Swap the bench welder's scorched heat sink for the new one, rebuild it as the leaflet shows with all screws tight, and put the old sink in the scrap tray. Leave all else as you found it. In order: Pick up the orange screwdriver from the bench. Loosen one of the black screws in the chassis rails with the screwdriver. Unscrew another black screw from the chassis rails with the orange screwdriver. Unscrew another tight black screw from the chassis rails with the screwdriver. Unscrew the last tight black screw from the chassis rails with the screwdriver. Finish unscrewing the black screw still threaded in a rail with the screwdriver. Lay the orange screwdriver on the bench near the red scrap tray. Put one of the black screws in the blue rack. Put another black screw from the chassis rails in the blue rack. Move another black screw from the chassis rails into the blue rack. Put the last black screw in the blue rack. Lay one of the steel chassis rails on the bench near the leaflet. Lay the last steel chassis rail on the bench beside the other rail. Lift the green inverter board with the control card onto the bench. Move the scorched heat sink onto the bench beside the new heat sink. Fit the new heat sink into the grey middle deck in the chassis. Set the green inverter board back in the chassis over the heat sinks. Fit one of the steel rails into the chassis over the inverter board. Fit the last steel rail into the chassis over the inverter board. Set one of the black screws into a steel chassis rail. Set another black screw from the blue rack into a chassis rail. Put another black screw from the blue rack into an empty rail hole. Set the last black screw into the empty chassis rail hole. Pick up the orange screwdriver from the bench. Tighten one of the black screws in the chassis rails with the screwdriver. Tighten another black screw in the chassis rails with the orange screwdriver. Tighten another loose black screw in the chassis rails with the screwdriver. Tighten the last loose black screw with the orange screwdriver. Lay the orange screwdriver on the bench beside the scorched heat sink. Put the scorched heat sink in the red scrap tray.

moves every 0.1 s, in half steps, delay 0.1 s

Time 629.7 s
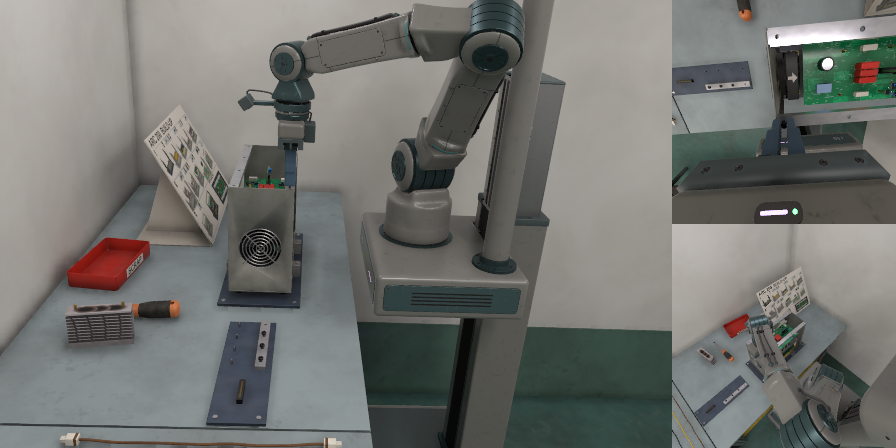C522 R483595536498600500496500600008e563518506

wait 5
R499500502
R500502503
hold
hold
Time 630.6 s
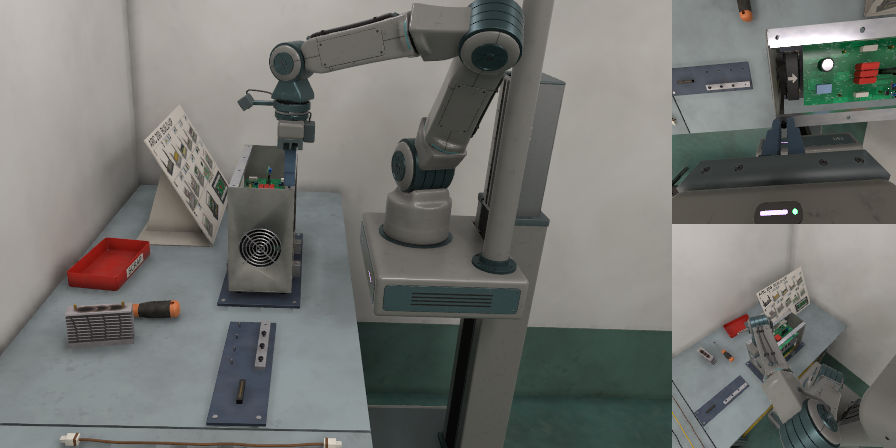C522 R483595537498600500496500600008e563518506

hold
hold
R499500502
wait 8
R498502499
hold
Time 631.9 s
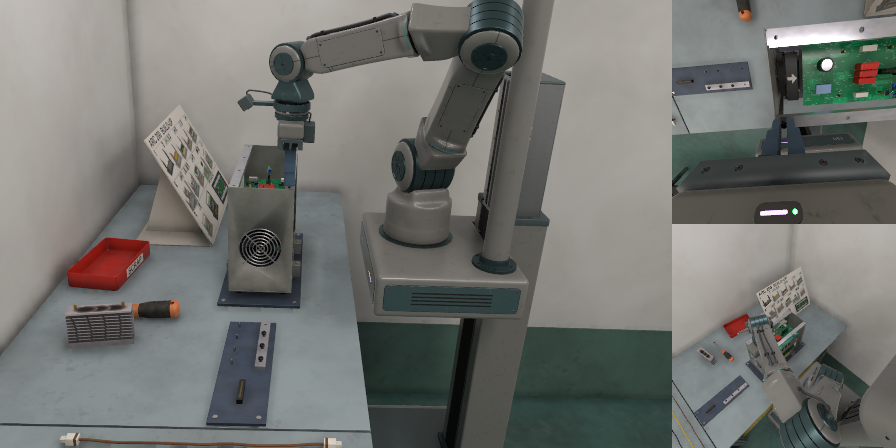C522 R483595537498600500496500600008e563518506

R500502500e496504495
R500504500
hold
hold
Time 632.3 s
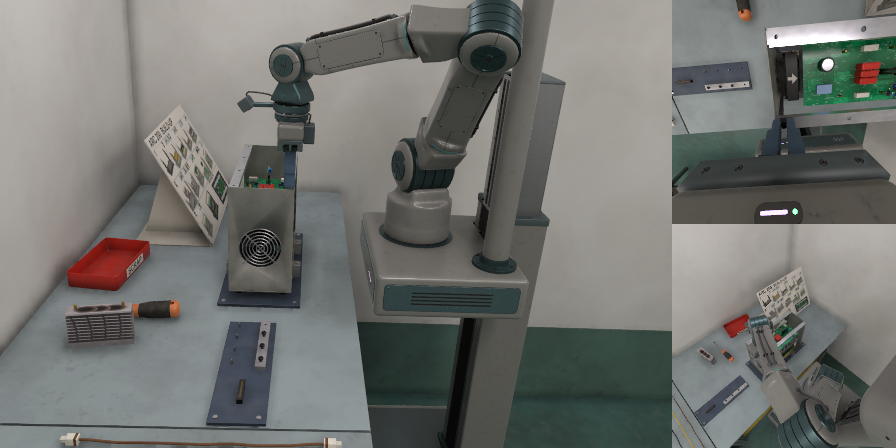C522 R483596537498600500496500600008e562518505

R500502500
hold
hold
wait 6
R500502500
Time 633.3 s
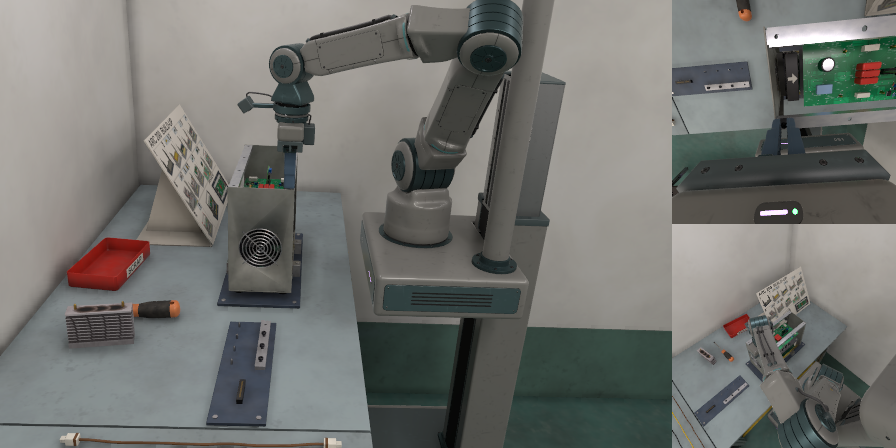C522 R483596537498600500496500600008e562518505

hold
hold
R500502500
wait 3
R502502501500500500514
hold
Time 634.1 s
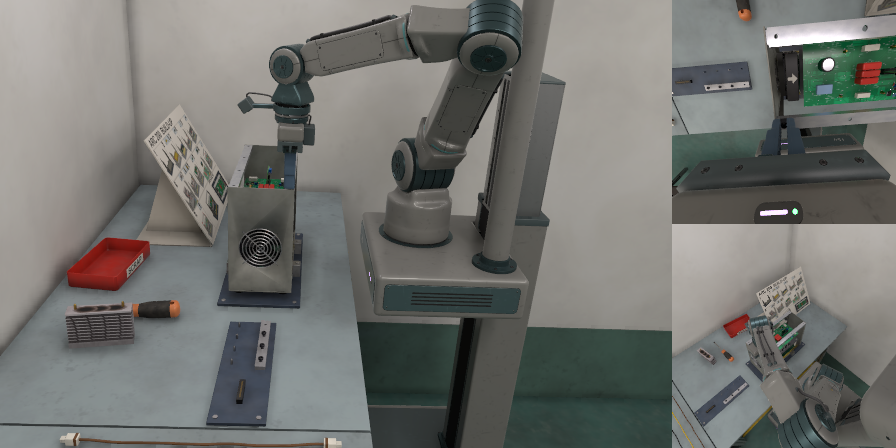C522 R483596537498600500496500600008e562518505

R500500500
hold
R500498500
R500492500
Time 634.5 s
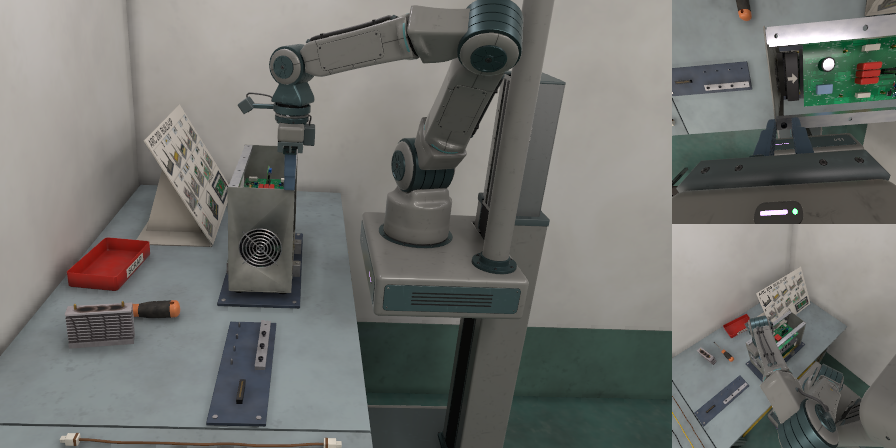C522 R483596537498600500496500600022e563518505

R500486500
R500484500
R500484500
R500490500
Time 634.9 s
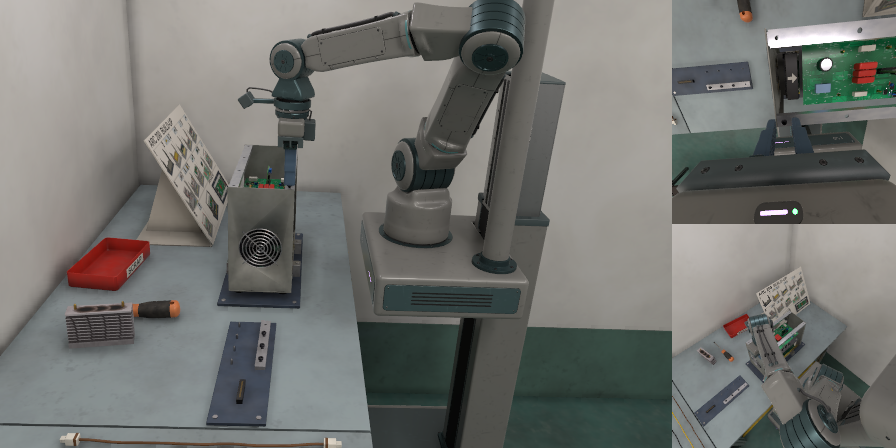C522 R483593536497600500496500600022e563518506

hold
hold
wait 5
R492494474e500508490
R484488444
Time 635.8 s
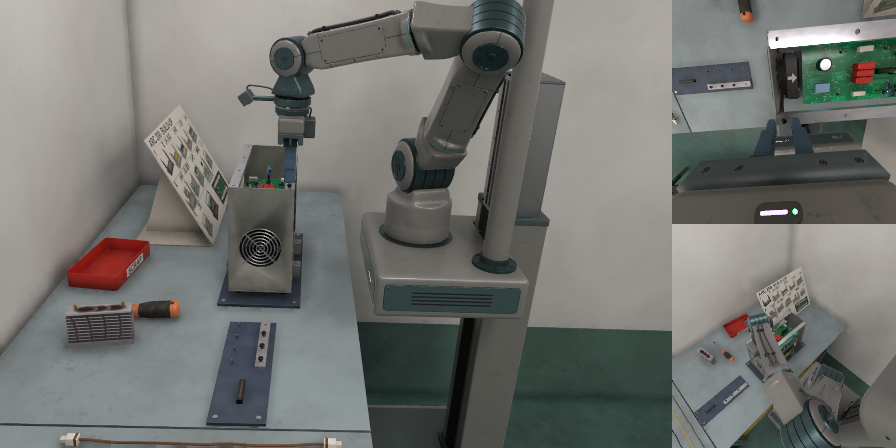C522 R483593536498600500496500600022e564518505

R482486430e503516482
R483486428
R484504434e496518482
R485526439
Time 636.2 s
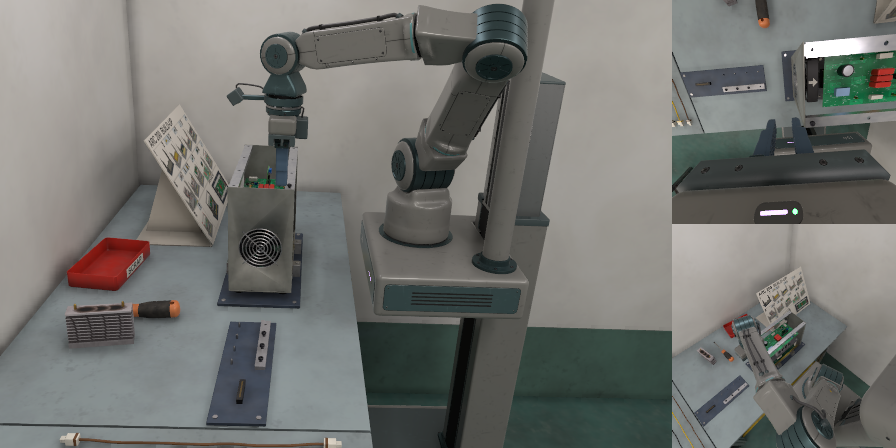C522 R479590521498600501496499600022e564522501

R486536441
R488538439e492524474
R488538439
R491540441
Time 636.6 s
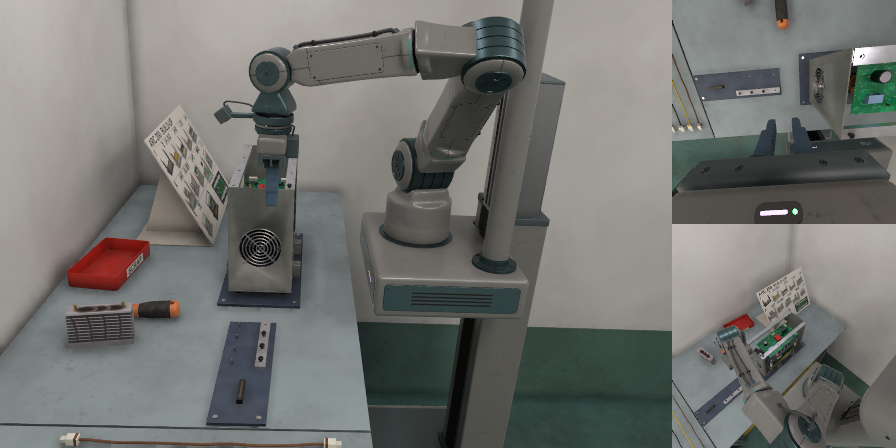C522 R475599506498600501496499600022e562527496

R495552459e492528477
R499566477
R501574486
R499576487e488530476
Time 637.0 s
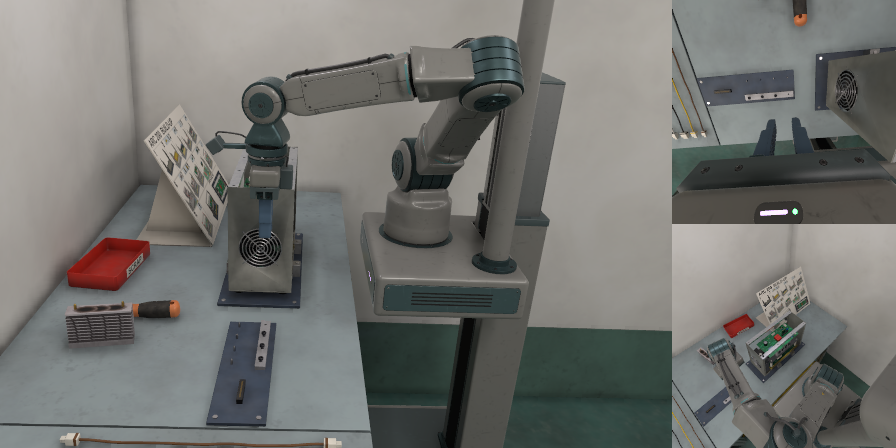C522 R475610500498600501496499600022e560533491

R501574488
R501572488
R500574490e487536478
R500578490
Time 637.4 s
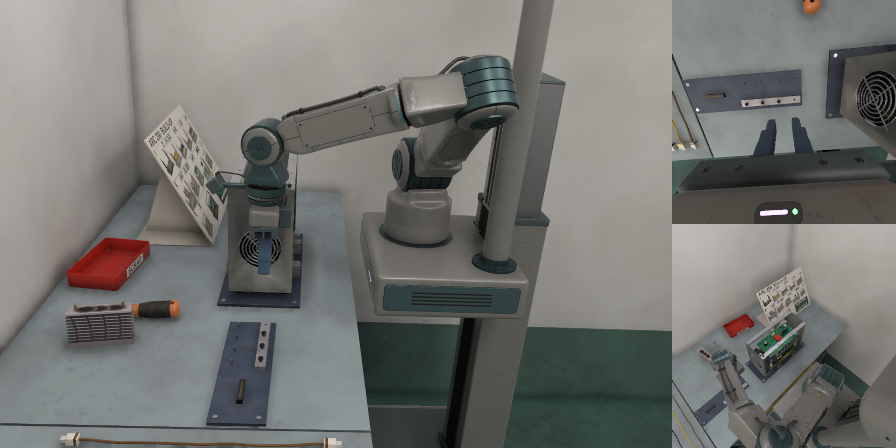C522 R475629497498600500496499600022e557541486

R501578488
R504574488
R501558491
R500540497
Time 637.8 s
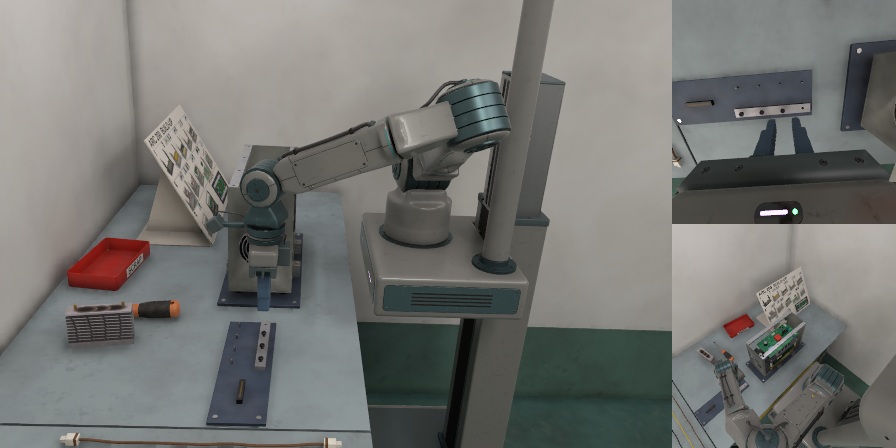C522 R475645494498600501496499600022e554549481

R500532500
R500528503
R502518501e496514492
hold
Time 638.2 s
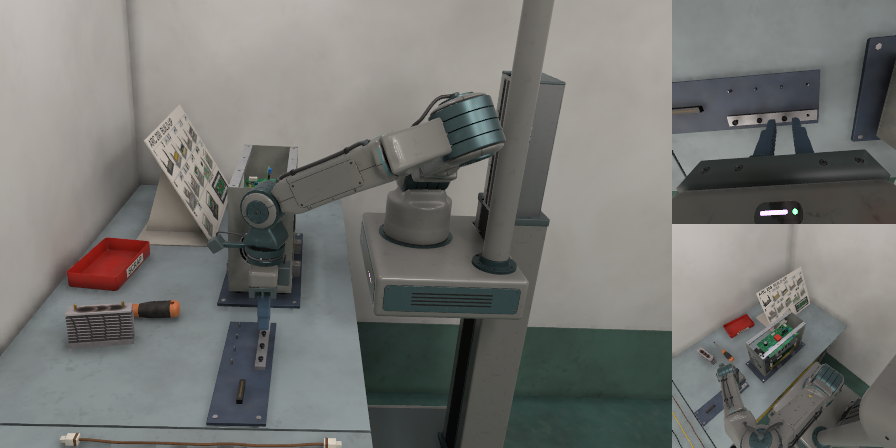C522 R475650494498600500496499600022e552552480

R500500500
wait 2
R500498500
hold
R500498500
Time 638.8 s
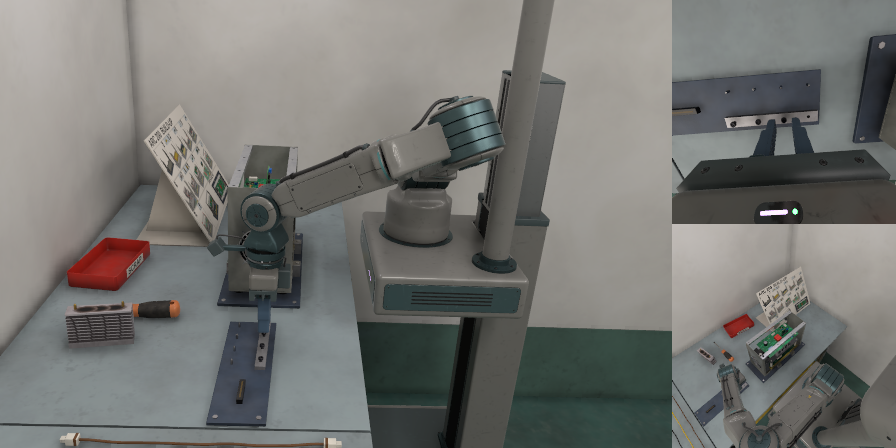C522 R475650494498600500496500600022e552552479

R500498500
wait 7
R500504500
R502510501
R500514503
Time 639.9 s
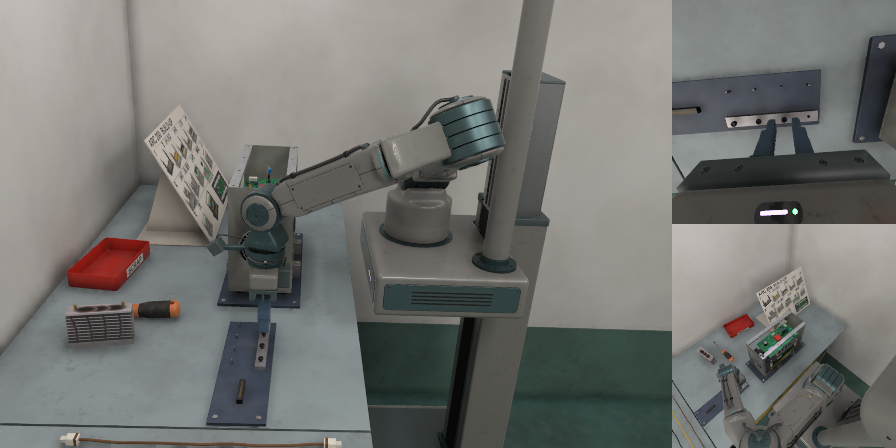C522 R475651494498600500496500600022e552552479

R499514502
R499512502
R499510502
hold
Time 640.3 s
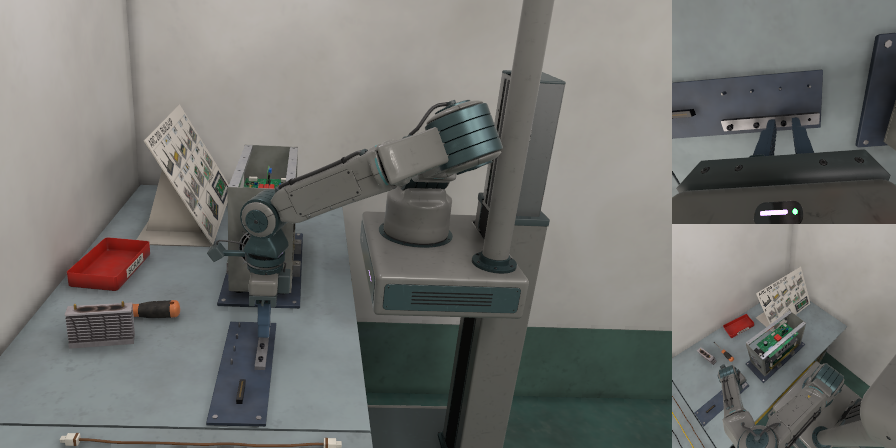C522 R475654495498600500496500600022e551554479

hold
R500500500
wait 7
R500500500500500500497
hold
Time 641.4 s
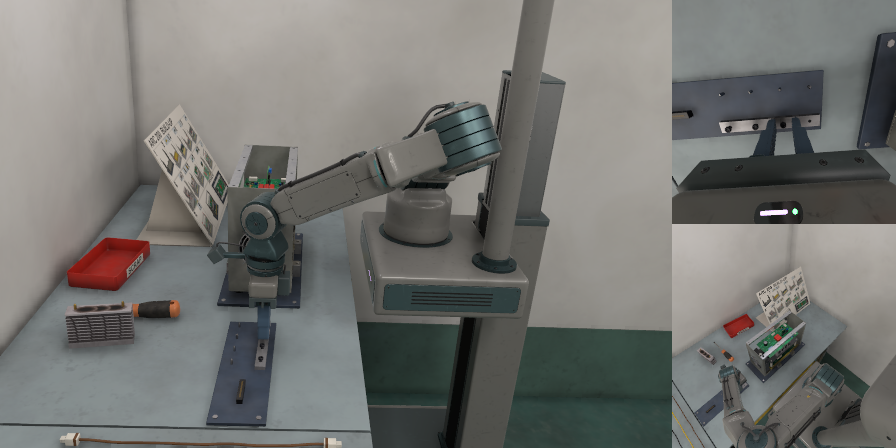C522 R475654495498600500496500600021e551554479

R500500500500500500497
R499500502500500500497
R499500502500500500497
R500500500500500500497
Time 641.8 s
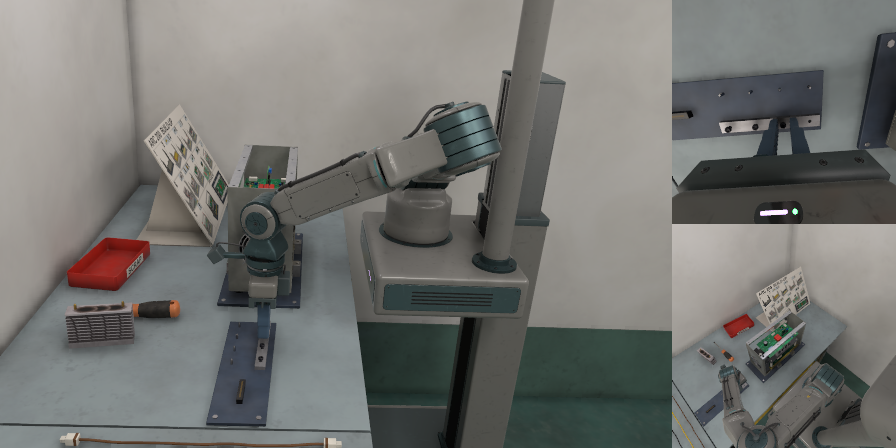C522 R475654495498600500496500600015e551554478

R500500500500500500497
R500500500500500500497
R500500500500500500497
hold
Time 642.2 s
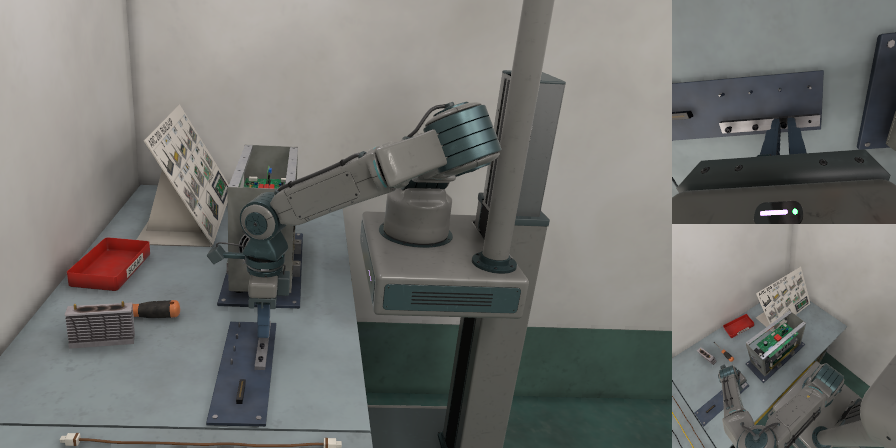C522 R475655495498600500496500600009e551554478

R500500500500500500497
hold
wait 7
R502498501
R502496501
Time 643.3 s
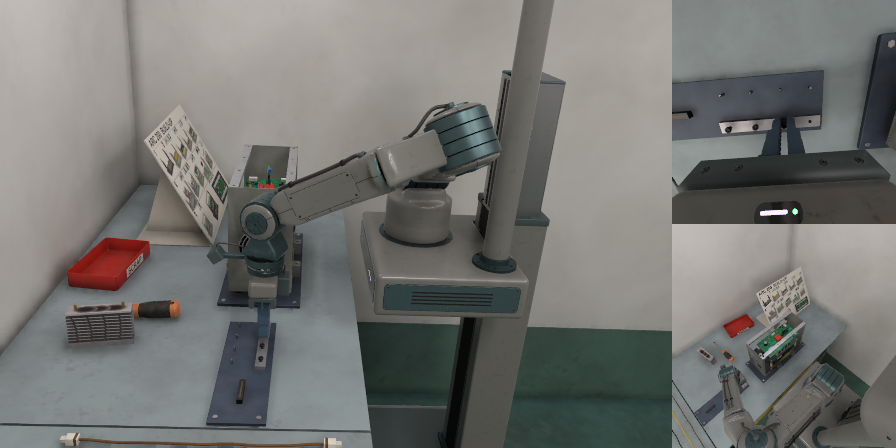C522 R475654495498600500496499600008e551554479

R502496501
R502494501
R502490501
R500486503
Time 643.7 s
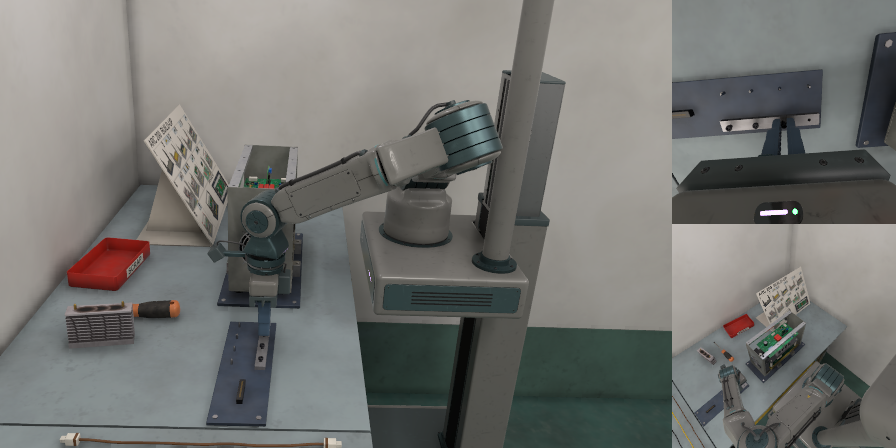C522 R475653495497600500496500600008e551553479

R499484502
R497484500
R498490499
hold
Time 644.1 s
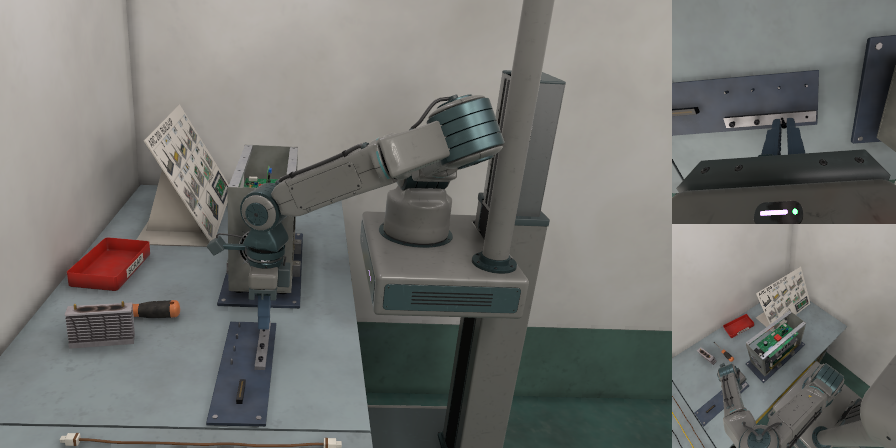C522 R475650495498600500496499600008e552551480

hold
hold
R499484504
R499466509
R502460511
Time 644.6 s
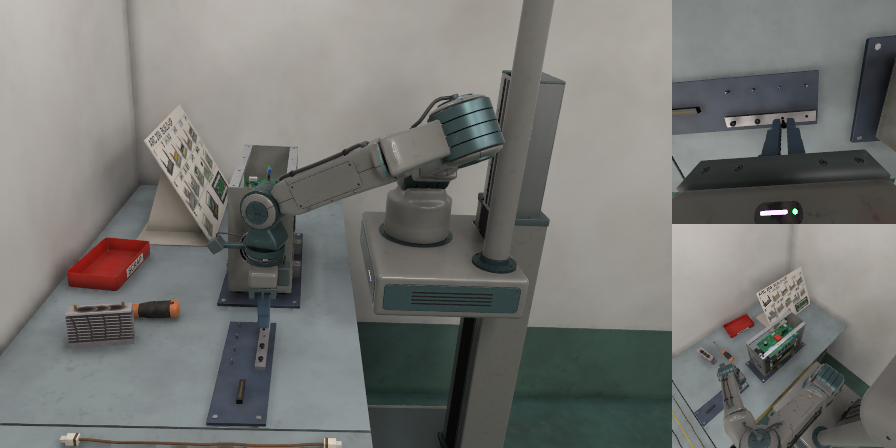C522 R475648495497600500496500600008e552549481

R503462510
R502464507
R501462508
R503450517e512478514
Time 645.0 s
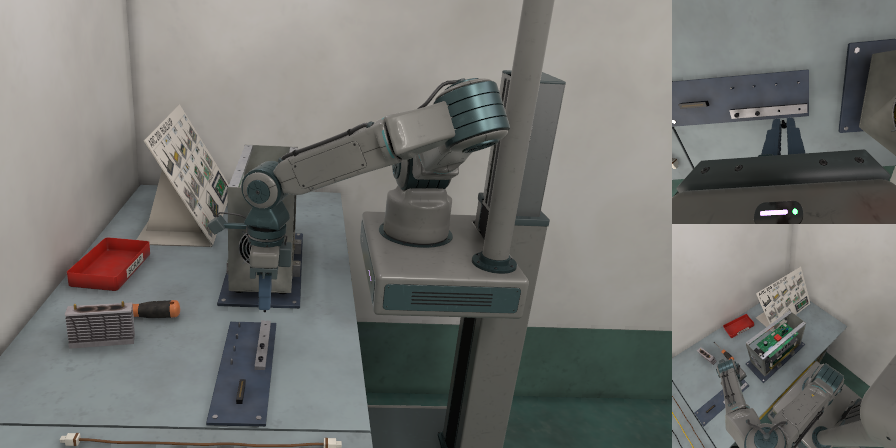C522 R475639497498600500496500600008e555544483

R502438521
R502434524
R501432523
R502434524
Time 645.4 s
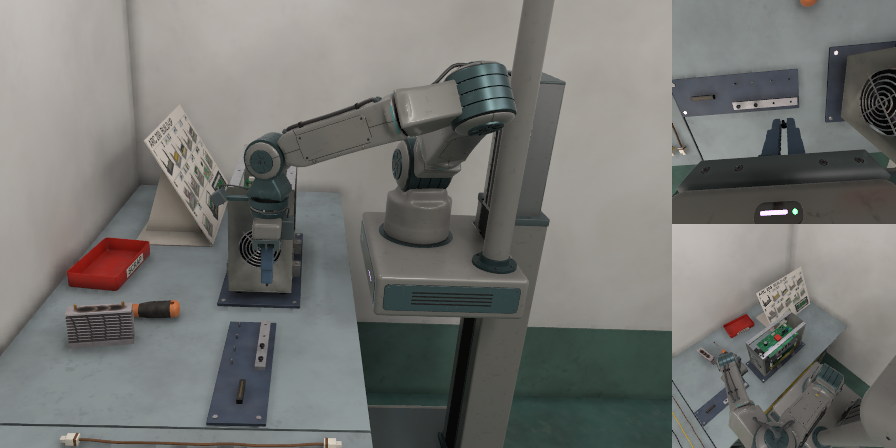C522 R476626502497600500496500600008e558537488

R504436525e513472522
R504436525
R501434523
R500436520e509476521
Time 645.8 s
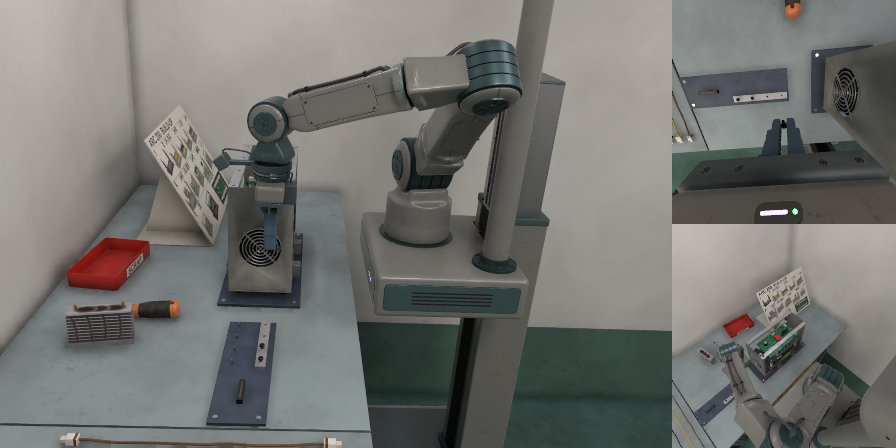C522 R476612507497600500496500600008e561530493

R502440521
R502446531
R499452542e499480519
R500456544
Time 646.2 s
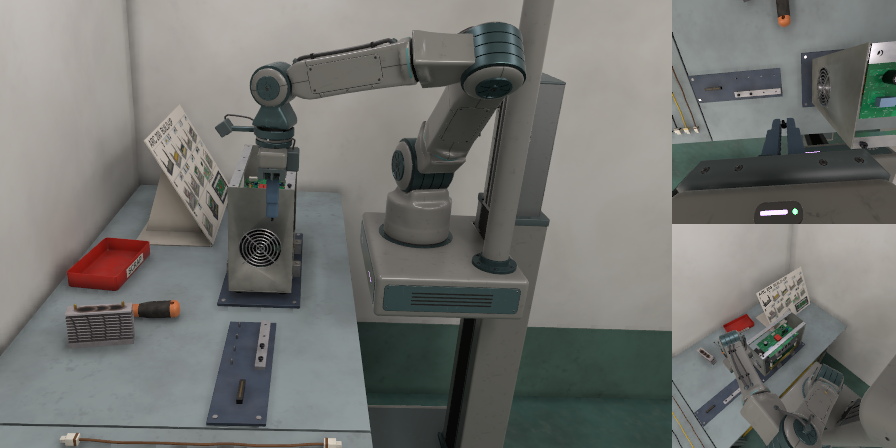C522 R477599513497600500496500600008e562525498

R500458544
R498458543
R496460546e490482517
R497476558
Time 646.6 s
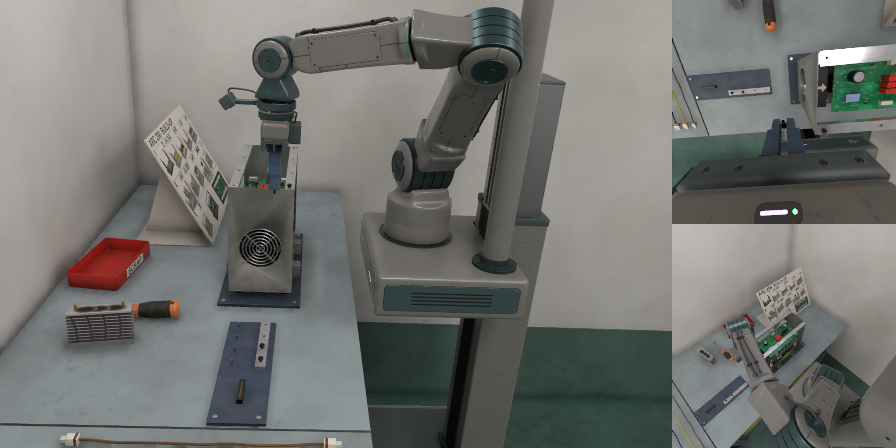C522 R476589523497600500496500600008e561520503

R504494570
R502502578e479480522
R498502580500500500500
R499500579e474480526
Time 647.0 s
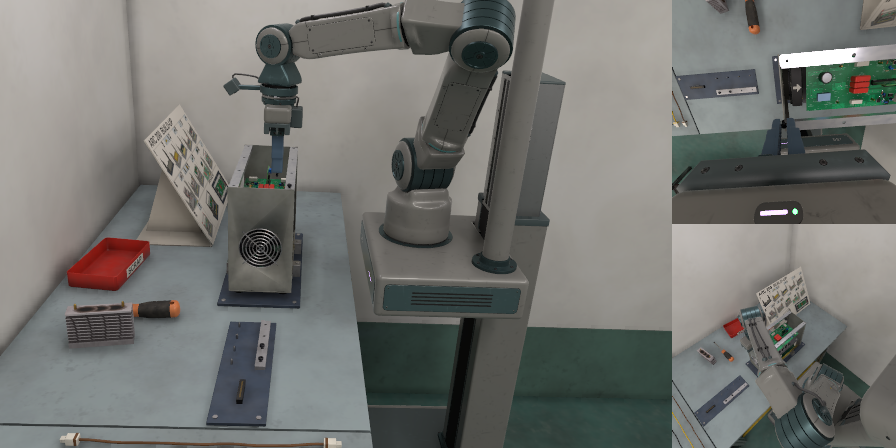C522 R476588538498600500496500600008e557515508

R502498578
R503498577e476480527
R503500577
R505498578e475480531
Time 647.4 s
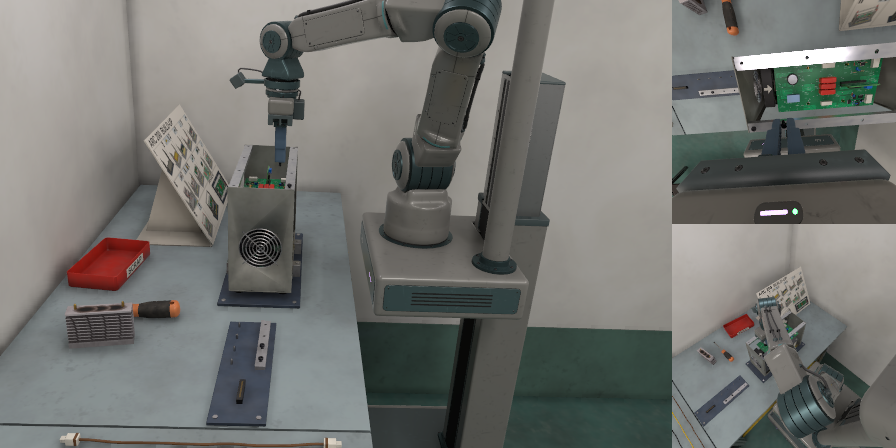C522 R477587555498600500496500600008e552511515

R506498576
R506498576
R505500578e473478540
R506500576
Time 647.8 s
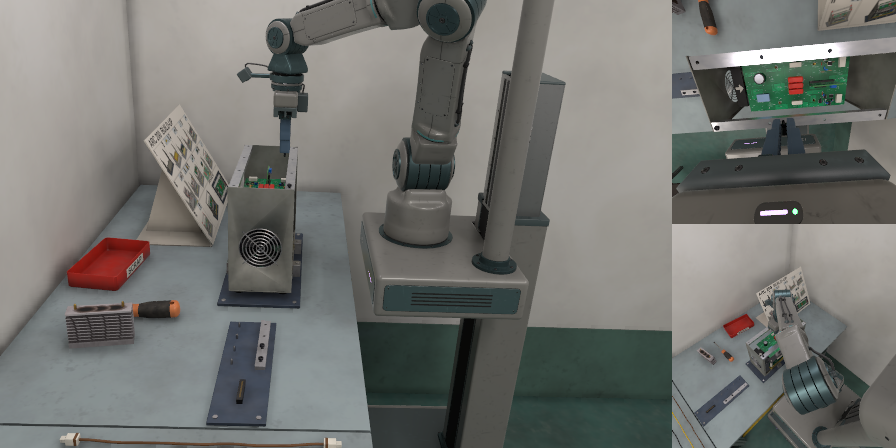C522 R478587572498600500496500600008e546506523

R506500574
R506500576e478482551
R504500580
R501500577
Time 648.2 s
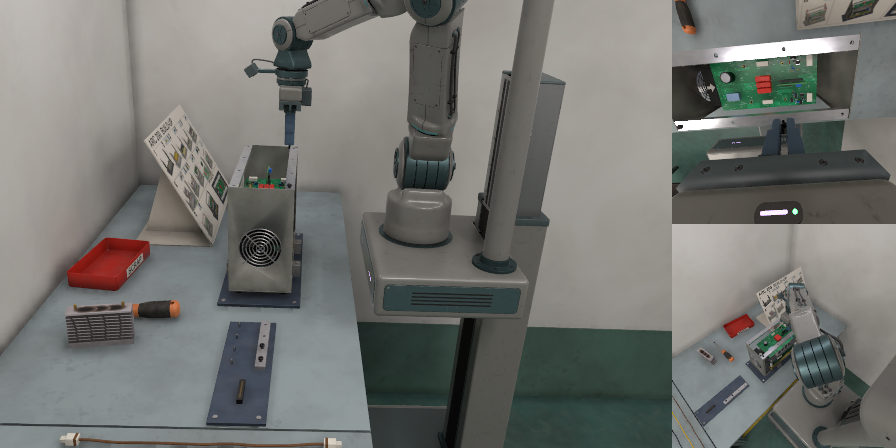C522 R479587589498600500496500600008e541501535

R501500573e484482563
R503504557
R502506538
R500508530
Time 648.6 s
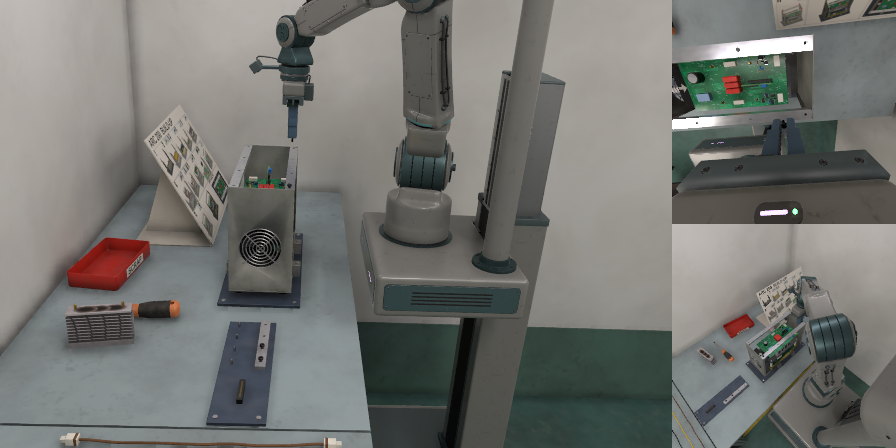C522 R480588602498600500496500600008e539498547

R500508530
R502508531
R503508527e499496532
R503508517
